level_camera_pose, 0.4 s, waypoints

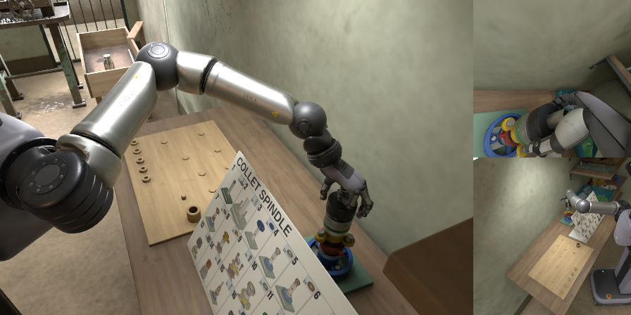R 213 511 486, -1 100 1, 85 1 -53, 65, tips 13 0 105, 20 78 106, 5 78 105, -8 34 54. Base. Camera 730, -1 62 78, 100 1 0
R553628371499600501585501447065t500500500i500500500m500500500r500500500 B500500500

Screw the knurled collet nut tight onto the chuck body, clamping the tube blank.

R553628371500600500598500521065t500501500m500499500r500500502
